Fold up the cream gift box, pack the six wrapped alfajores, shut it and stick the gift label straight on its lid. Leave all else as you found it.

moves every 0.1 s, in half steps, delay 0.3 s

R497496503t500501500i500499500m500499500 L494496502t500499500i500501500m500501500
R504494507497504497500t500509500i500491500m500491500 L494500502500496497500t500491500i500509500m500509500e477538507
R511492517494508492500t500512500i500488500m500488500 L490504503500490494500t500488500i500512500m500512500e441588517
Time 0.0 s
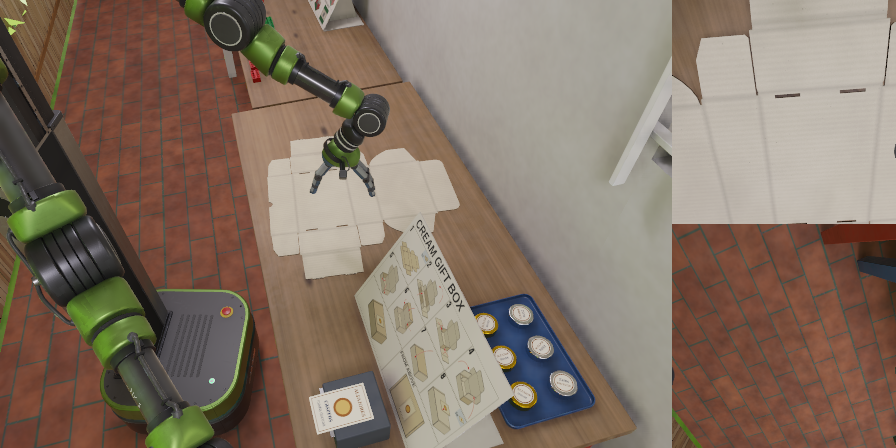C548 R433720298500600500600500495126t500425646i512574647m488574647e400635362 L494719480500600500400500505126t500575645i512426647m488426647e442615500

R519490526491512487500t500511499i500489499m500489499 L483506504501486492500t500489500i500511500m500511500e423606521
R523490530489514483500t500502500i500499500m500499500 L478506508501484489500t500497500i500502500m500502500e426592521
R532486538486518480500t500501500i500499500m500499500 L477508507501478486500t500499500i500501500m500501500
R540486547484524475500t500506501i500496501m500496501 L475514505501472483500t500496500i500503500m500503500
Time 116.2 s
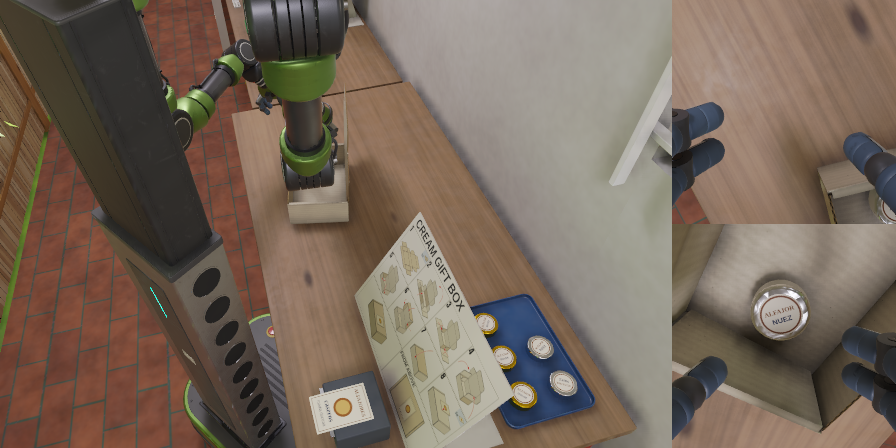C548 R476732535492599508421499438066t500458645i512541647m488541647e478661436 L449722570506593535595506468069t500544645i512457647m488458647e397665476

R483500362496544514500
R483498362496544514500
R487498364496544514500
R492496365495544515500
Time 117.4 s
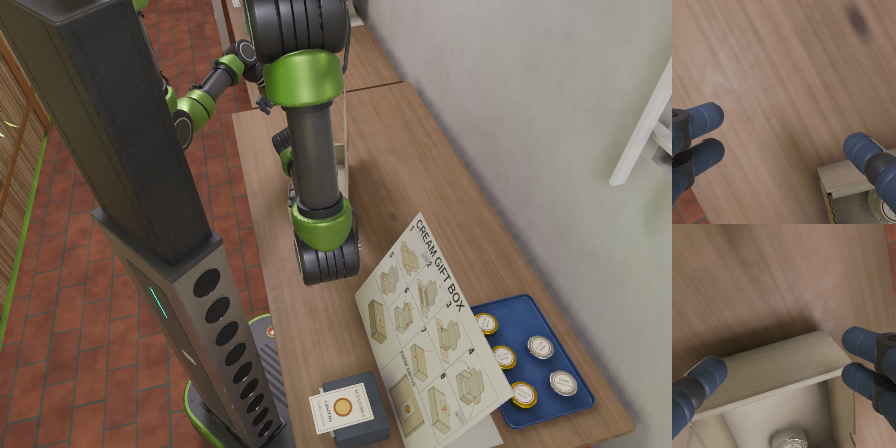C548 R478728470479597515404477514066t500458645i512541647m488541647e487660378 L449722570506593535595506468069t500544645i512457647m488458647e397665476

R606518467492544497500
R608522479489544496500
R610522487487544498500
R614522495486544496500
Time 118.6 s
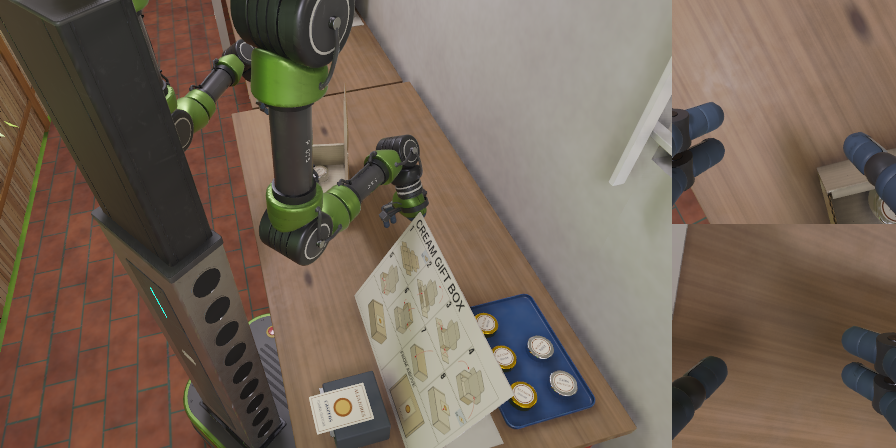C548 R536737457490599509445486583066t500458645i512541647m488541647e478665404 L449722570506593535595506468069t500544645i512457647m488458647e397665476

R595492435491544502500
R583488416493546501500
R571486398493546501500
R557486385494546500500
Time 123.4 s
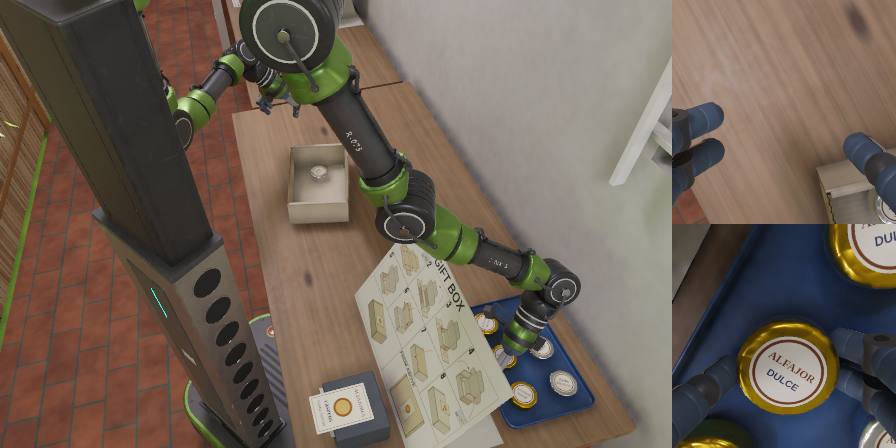C548 R580756381492599507560500580049t500468645i512533646m488534646e522656402 L449722570506593535595506468069t500544645i512457647m488458647e397665476

R481408561498478501500
R473434594500466503500
R467458615501458504500
R463474626501454504500
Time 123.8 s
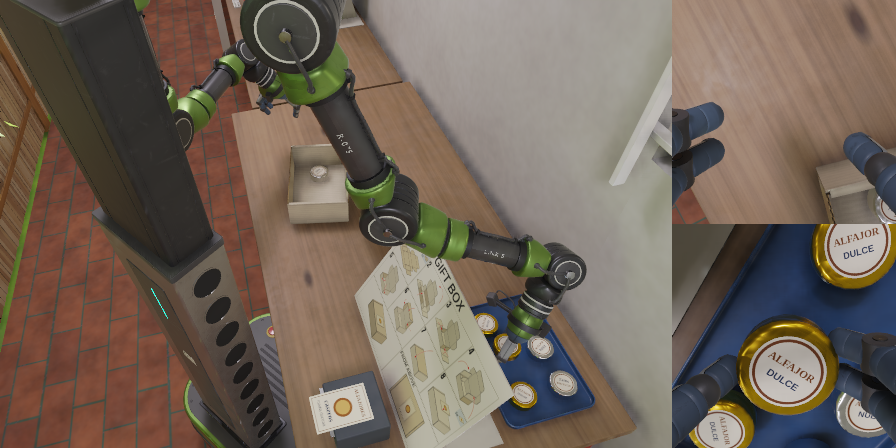C548 R580744384492599506557500582049t500468645i512533647m488534647e515659404 L449721570506593535595506468069t500544645i512457647m488458647e397665476

R463480629501454504500
R464484631501454504500
R464488631500452506500
R463492632500452506500
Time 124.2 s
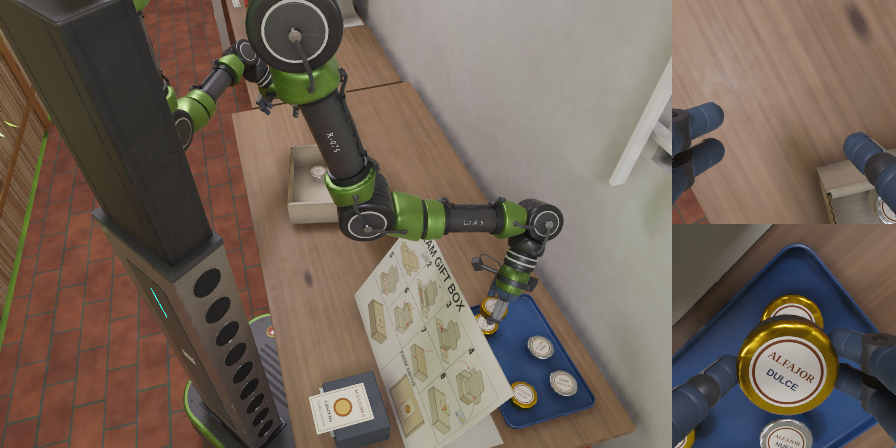C548 R575736404489599503535501594049t500468645i512533647m488534647e505662410 L449722570506593535595506468069t500544645i512457647m488458647e397665476

R458496630500452506500
R449498625501454504500
R438500616503454503500
R423498600503452503500
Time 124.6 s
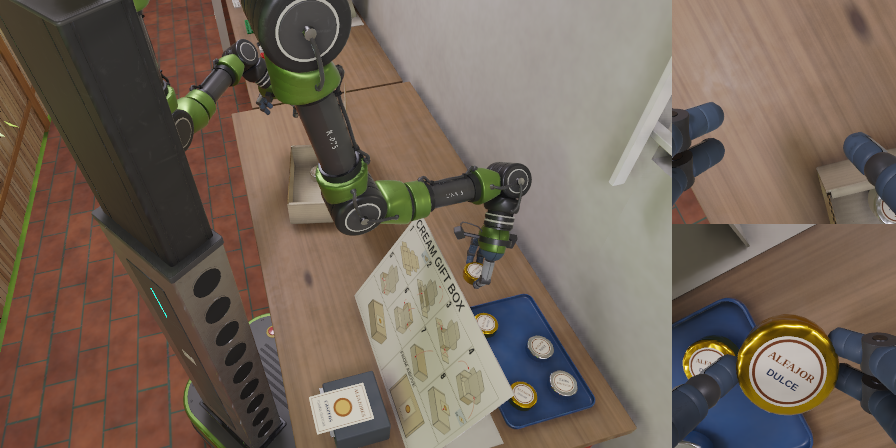C548 R569734429485599497504503600049t500468645i512533647m488534647e499663415 L449722570506593535595506468069t500544645i512457647m488458647e397665476

R408496584504452502500
R397492564506452500500
R389490545508454501500
R381486527508454501500
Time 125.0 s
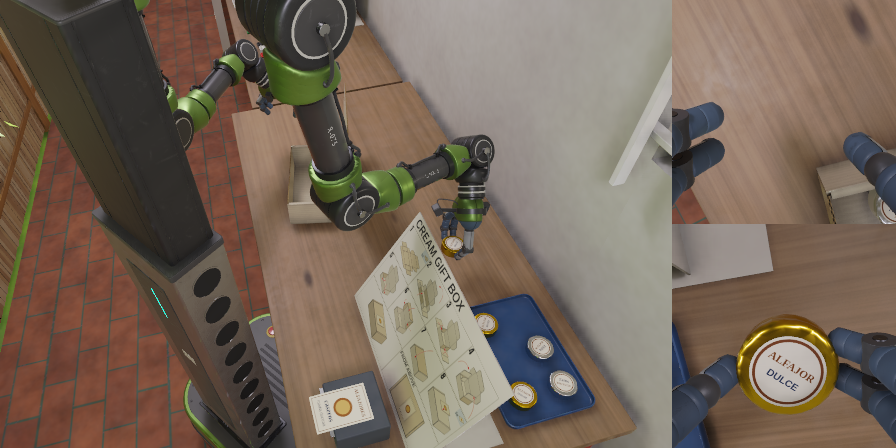C548 R559734446485599494479503598049t500468645i512533647m488534647e496664417 L449722570506593535595506468069t500544645i512457647m488458647e397665476

R377482513508454501500
R374478503508452501500
R374476497511452501500
R374474497511454501500
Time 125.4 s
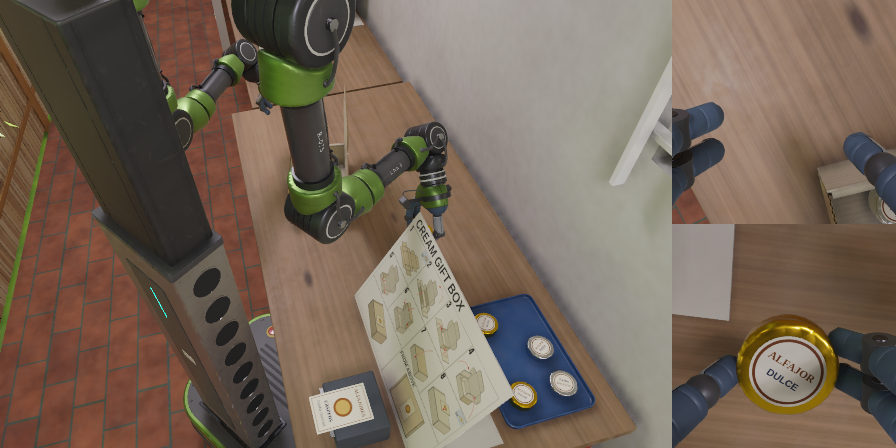C548 R540732454487599493453500588049t500468645i512533647m488534647e484665410 L449722570506593535595506468069t500544645i512457647m488458647e397665476

R375474499513454502500
R378476504511454504500
R378478512511454504500
R376484524511454504500
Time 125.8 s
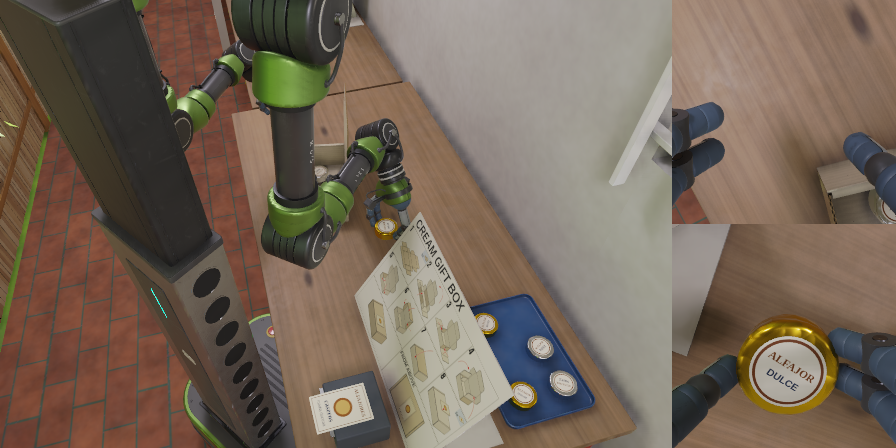C548 R518728455490599495430496571049t500468645i512533647m488534647e475664395 L449722570506593535595506468069t500544645i512457647m488458647e397665476

R375490536511454504500
R377496547508454503500
R383500557505454503500
R394506572503452503500
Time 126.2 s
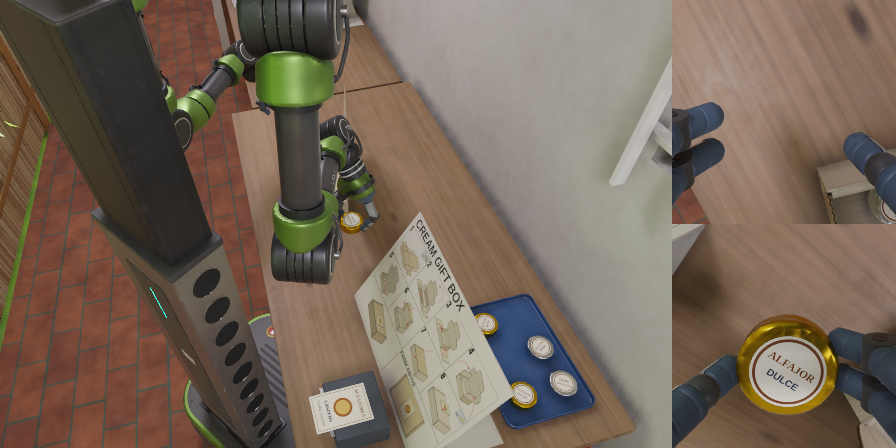C548 R494724459490599499411492545049t500468645i512533647m488534647e481661382 L449722570506593535595506468069t500544645i512457647m488458647e397665476

R409508588501452502500
R431508607499452498500
R451506621498454494500
R473506631496454493500
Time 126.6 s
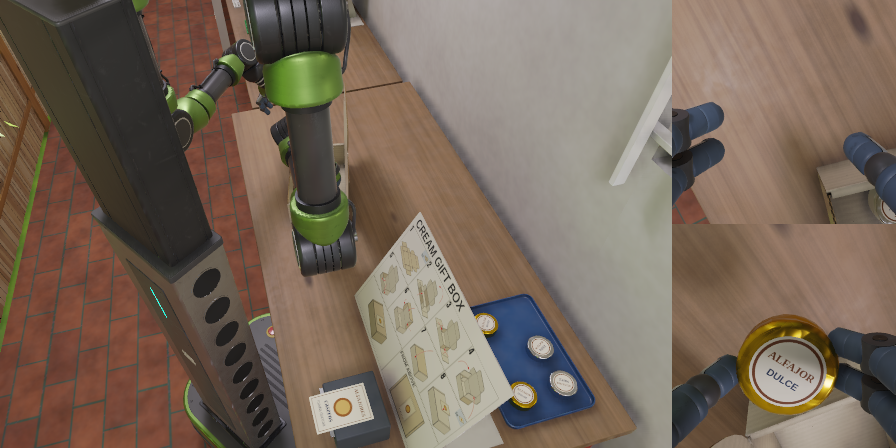C548 R478725469490599498403491522049t500468645i512533647m488534647e486663388 L449722570506593535595506468069t500544645i512457647m488458647e397665476

R489504635496454493500
R506504637496454493500
R516506636498454491500
R525506634498454491500
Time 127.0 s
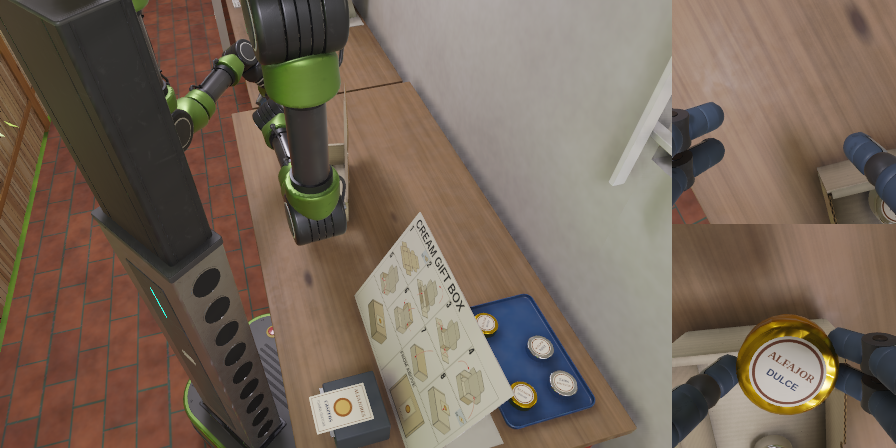C548 R470727493495600492401495490049t500468645i512533647m488534647e481665413 L449722570506593535595506468069t500544645i512457647m488458647e397665476

R529506623501458492500
R522502584502470496500
R514500541503484497500
R505500509
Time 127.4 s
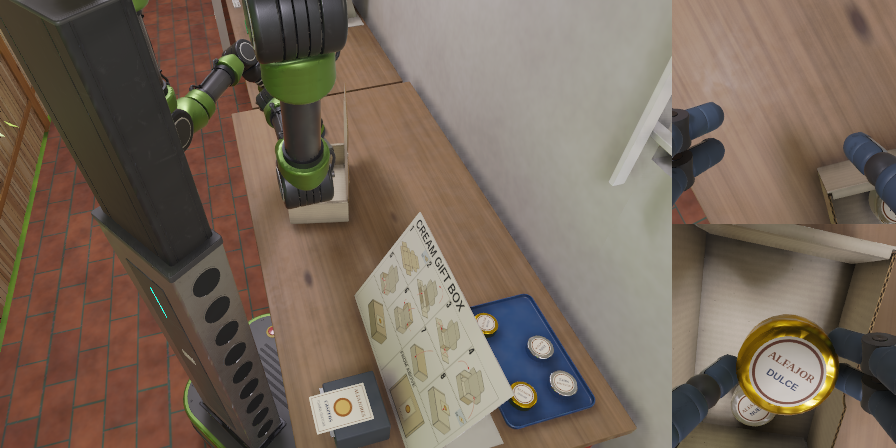C548 R474728514501599489406498467049t500468645i512533647m488534647e477663428 L449722570506593535595506468069t500544645i512457647m488458647e397665476

hold
hold
hold
hold
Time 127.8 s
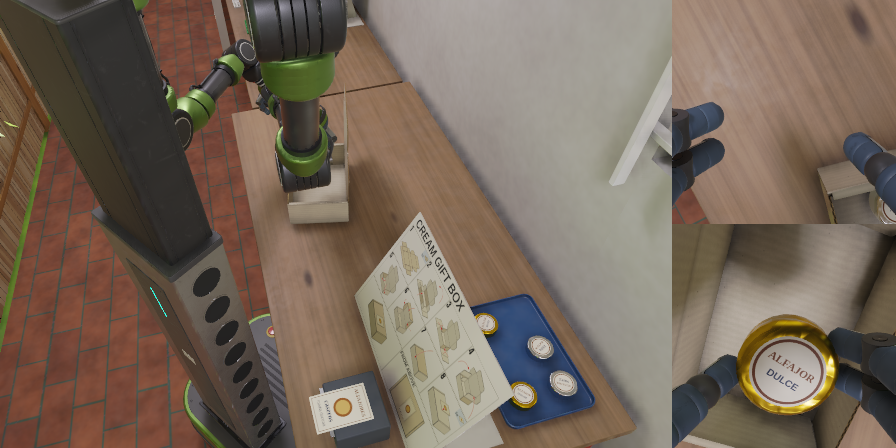C548 R476728522504599490410500457049t500468645i512533647m488534647e476660437 L449722570506593535595506468069t500544645i512457647m488458647e397665476

hold
hold
R502498496
hold
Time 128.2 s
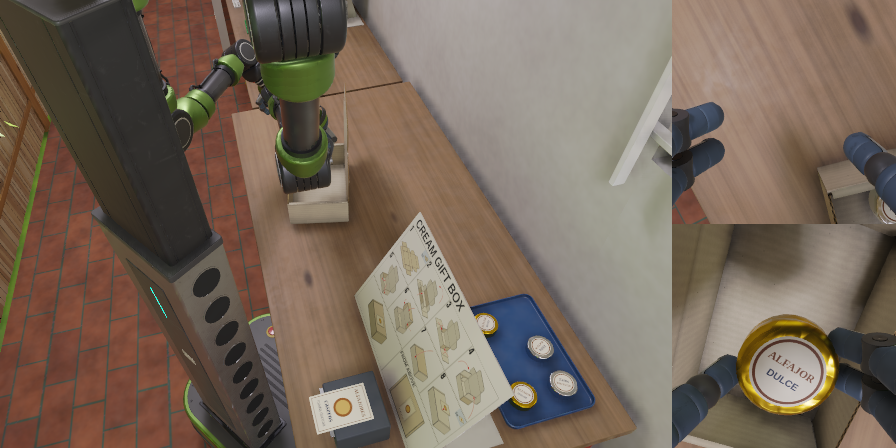C548 R476728522504599491410500457049t500468645i512533647m488534647e476661436 L449722570506593535595506468069t500544645i512457647m488458647e397665476

hold
hold
hold
R500532497
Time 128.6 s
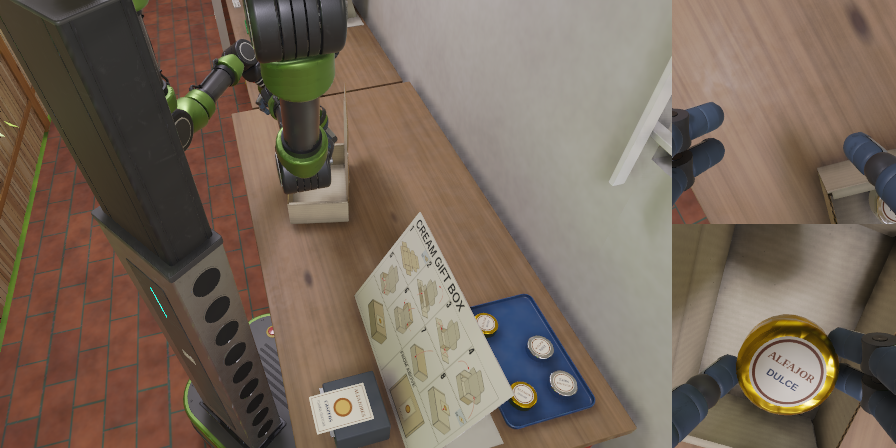C548 R476728522504599491409500457049t500468645i512533647m488534647e476661436 L449722570506593535595506468069t500544645i512457647m488458647e397665476

R500566497
R500592497
R502598499500500500500
R502594499
R502584499
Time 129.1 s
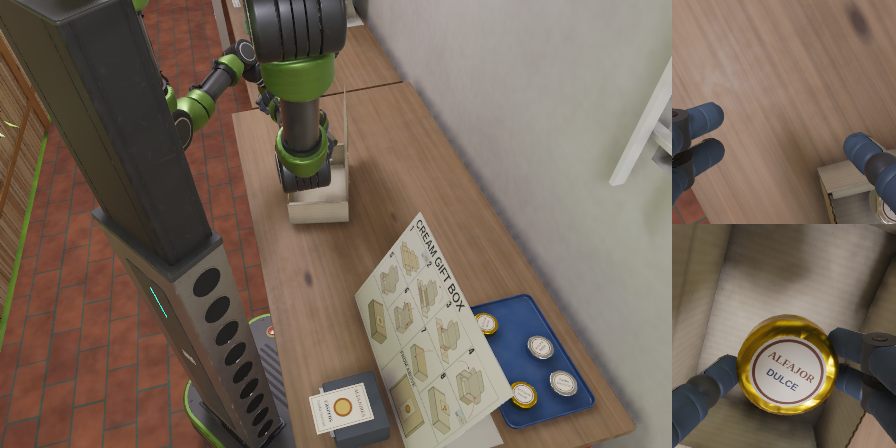C548 R476735522504599490410500457049t500468645i512533647m488534647e476660438 L449722570506593535595506468069t500544645i512457647m488458647e397665476

R500566497
R500548497
R499526496
R499510498
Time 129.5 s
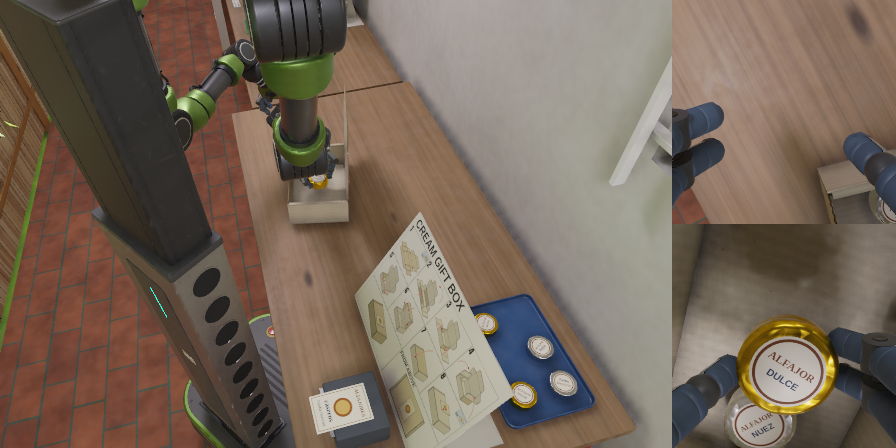C548 R477750522504599490409500458049t500468645i512533647m488534647e474658444 L449722570506593535595506468069t500544645i512457647m488458647e397665476

R500502497500500500500
hold
hold
Rt500507499i500493498m500492498
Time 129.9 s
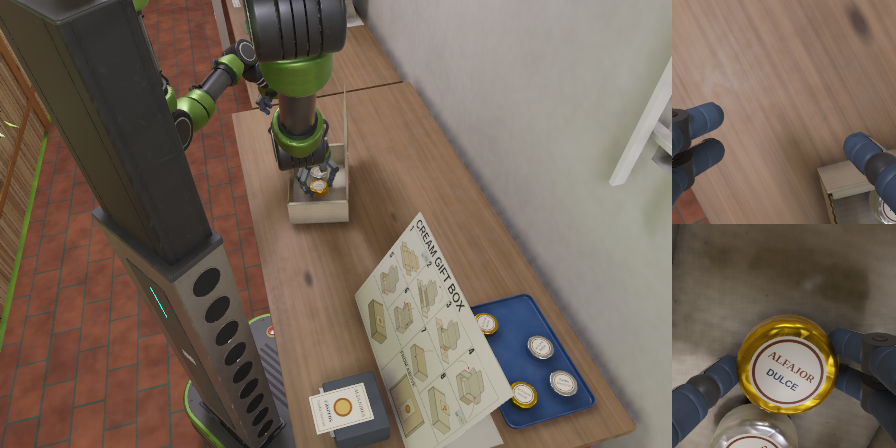C548 R476756522504599490409500458049t500468645i512533647m488534647e474656448 L449722570506593535595506468069t500544645i512457647m488458647e397665476

Rt500502500i500498500m500497500
R500498497t500499500i500501500m500501500
Rt500498500i500502500m500503500
R500498497t500497500i500504500m500504500
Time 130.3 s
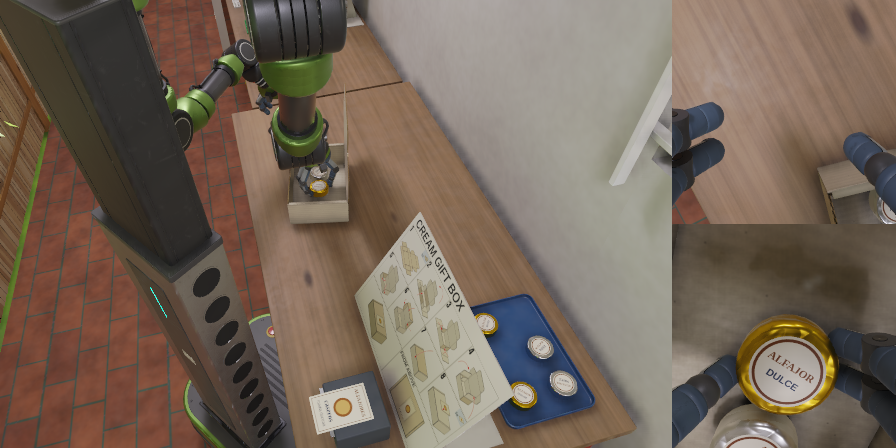C548 R476757522504599490409500457050t500467645i512533647m488534647e473656448 L449722570506593535595506468069t500544645i512457647m488458647e397665476

Rt500496500i500505500m500504500
Rt500493500i500507500m500505500
hold
hold
Ri500501500
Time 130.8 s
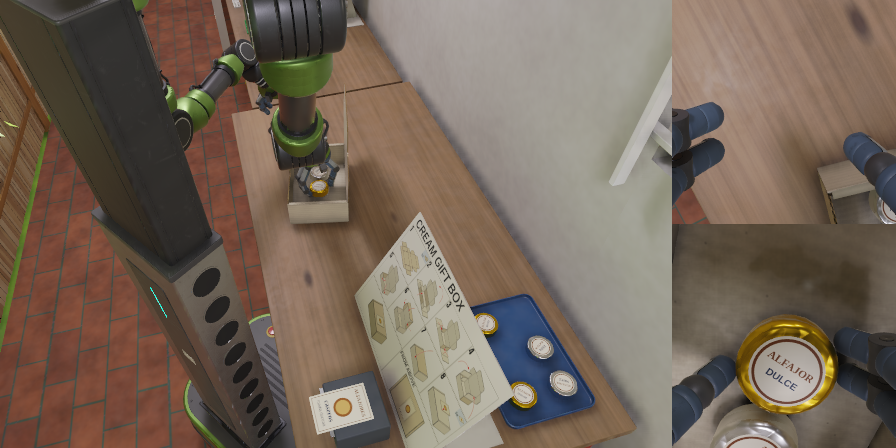C548 R476756522504599490409500457058t500462646i512538647m488538647e474656448 L449722570506593535595506468069t500544645i512457647m488458647e397665476

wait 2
R500490497
R502450499
R500406497
R500374497
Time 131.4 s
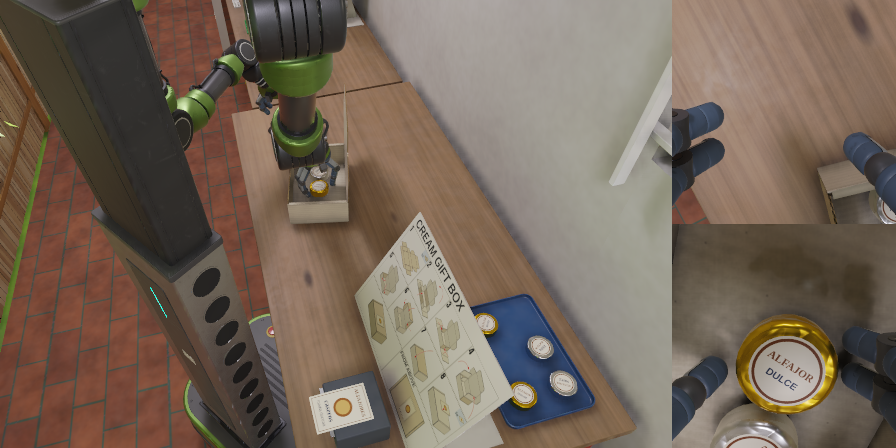C548 R476756522504599490410500457066t500458645i512542647m488541647e474656448 L449722570506593535595506468069t500544645i512457647m488458647e397665476

R498368488500502500500
R494392456498512501500
R488424418500524503500
R484458385500534506500
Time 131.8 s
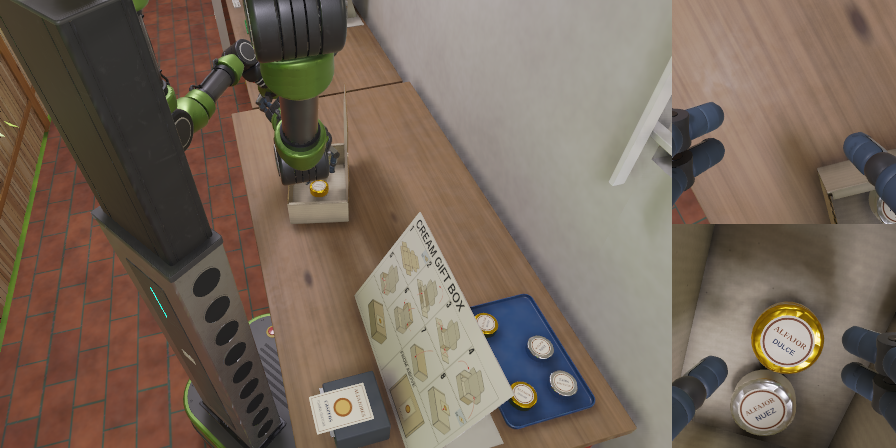C548 R477741523504599491409500458066t500458645i512542647m488541647e475659441 L449722570506593535595506468069t500544645i512457647m488458647e397665476

R482476368500538506500
R483486360501540507500
R487488359501540507500
R496488359502542509500
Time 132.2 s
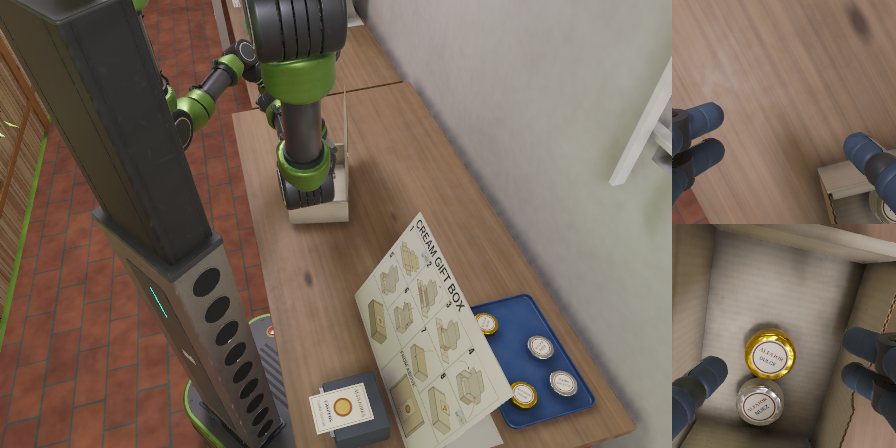C548 R474728509501600491404498471066t500458645i512542647m488541647e477663428 L449722570506593535595506468069t500544645i512457647m488458647e397665476

R507486360501542510500
R533486369499544508500
R561484380498546507500
R589488401495546504500
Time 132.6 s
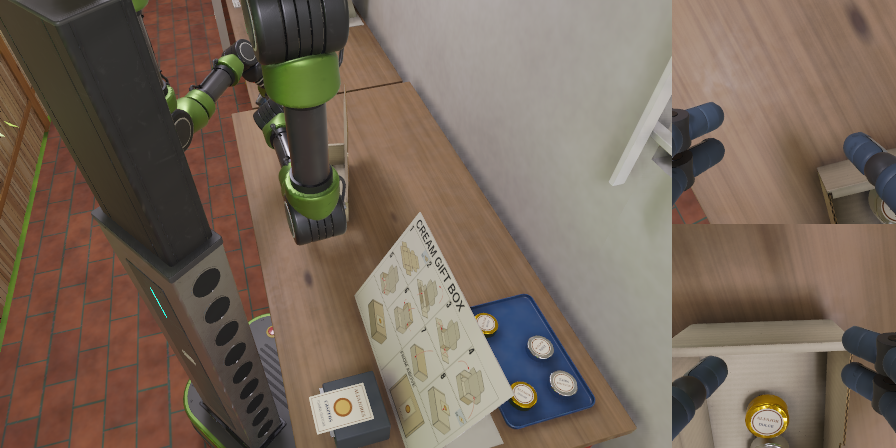C548 R472726485495600493400494495066t500458645i512542647m488541647e482665408 L449722570506593535595506468069t500544645i512457647m488458647e397665476

R607492419494544502500
R618502438493542501500
R626510450489542499500
R630522465486542499500
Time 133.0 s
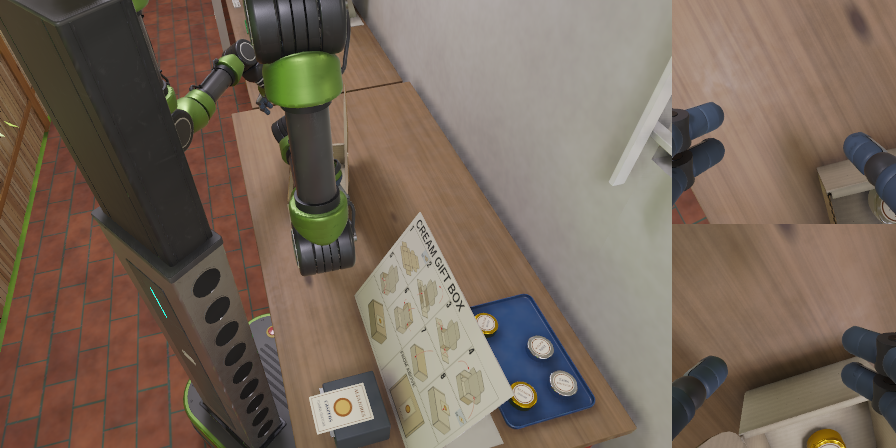C548 R483723465489599495403490522066t500458645i512542647m488541647e486663389 L449722570506593535595506468069t500544645i512457647m488458647e397665476

R634530478486542499500
R634536491484542500500
R636536497484542500500
R638536501484542503500
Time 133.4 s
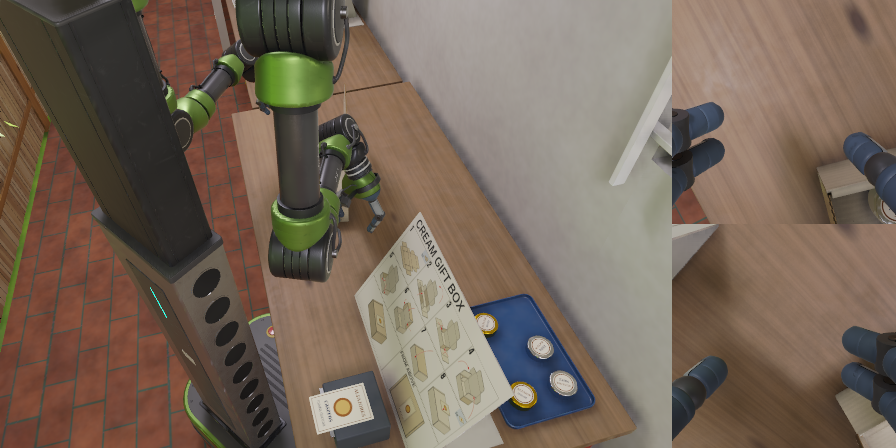C548 R504725457485599492412491546066t500458645i512542647m488541647e478662385 L449722570506593535595506468069t500544645i512457647m488458647e397665476

R638532501487542503500
R638526495487542503500
R639518484488542505500
R632510464490544503500
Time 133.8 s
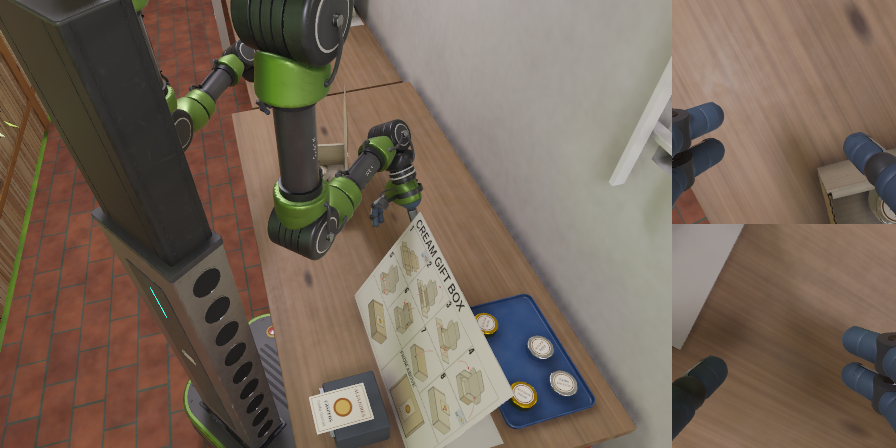C548 R527732456480597488427493568066t500458645i512542647m488541647e478665400 L449722570506593535595506468069t500544645i512457647m488458647e397665476

R622502440493544504500
R606496415494544502500
R592492395496544501500
R576492383494544500500
